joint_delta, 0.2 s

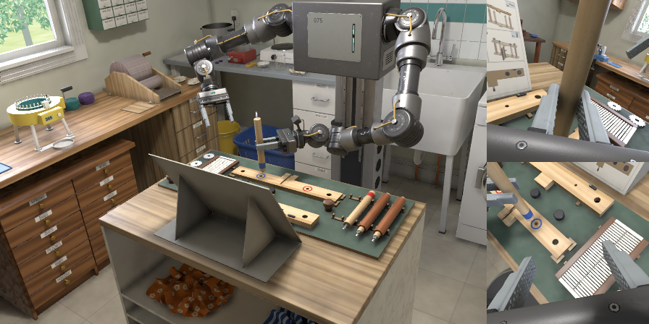R joints 44 62 -41 120 -63 -7 -103, 498 -276 203, 38 55 -74, 83 -56 0, 80. L joints 48 17 -107 99 47 -24 -138, 516 -90 155, 69 -72 -3, -72 -69 1, 23. Torso joints 881. Base. Camera 1664 754 826, -69 -56 -46, -59 80 -8

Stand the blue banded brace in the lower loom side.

R500500500501500500501500 L489487496466508538501478 B500500500
